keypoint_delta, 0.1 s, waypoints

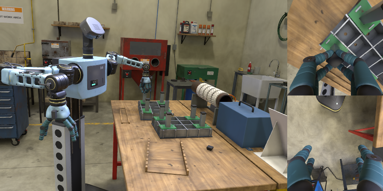R -320 406 836, 0 100 0, 100 0 3, 112, tips 19 -64 131, 19 64 131, -19 64 131, -19 -64 131. L 38 463 1913, 1 100 2, 75 0 -67, 2, tips 20 8 130, 19 -11 130, -19 -11 130, -19 10 130. Base. Camera 619, 1 25 97, 100 -6 0

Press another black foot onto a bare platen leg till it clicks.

R500499501500501499500501501t500500500i500501500m500500500r500499501 L501504501495499503502499497t497477486i502537473m502535475r502463473 B500499500
